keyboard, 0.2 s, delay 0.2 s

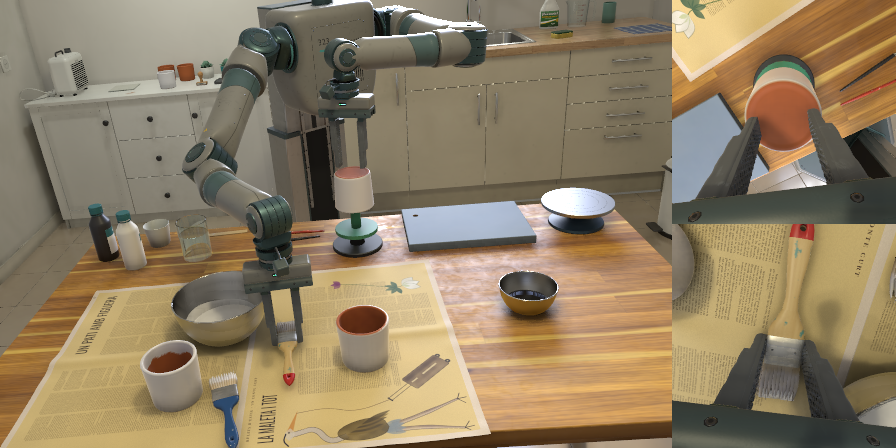R -162 706 985, 0 100 -5, -99 0 -10, 39. L -7 497 1398, 0 100 0, -93 0 36, 52. Base. Camera 731, -4 43 90, 100 9 0

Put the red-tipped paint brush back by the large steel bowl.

R> f1 s1 x39
